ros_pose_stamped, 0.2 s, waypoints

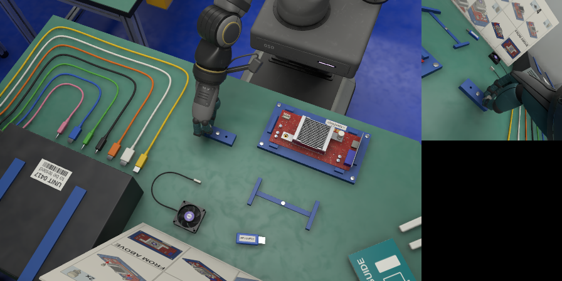R 506 -57 30, 0 0 -100, 100 -2 0, 4, tips 13 31 104, 20 46 106, 5 49 105. Base. Camera 845 165 801, -36 -24 -90, -41 91 -8
pose: {position: {x: 0.5062, y: -0.0573, z: 0.0300}, orientation: {x: -0.712, y: -0.702, z: 0.000, w: 0.001}}
gripper: {position: 0.0042}
thumb: {thumb_x: 0.0127, thumb_y: 0.0307, thumb_z: 0.1041}
index: {index_x: 0.0197, index_y: 0.0465, index_z: 0.1056}
middle: {middle_x: 0.0052, middle_y: 0.0486, middle_z: 0.1049}
base: {forward: 0.0000, left: 0.0000, turn_left: 0.000}

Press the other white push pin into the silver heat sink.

pose: {position: {x: 0.5061, y: -0.0579, z: 0.0418}, orientation: {x: -0.709, y: -0.705, z: 0.000, w: -0.003}}
gripper: {position: 0.0000}
thumb: {thumb_x: 0.0137, thumb_y: 0.0399, thumb_z: 0.1010}
index: {index_x: 0.0191, index_y: 0.0410, index_z: 0.1037}
middle: {middle_x: 0.0049, middle_y: 0.0442, middle_z: 0.1028}
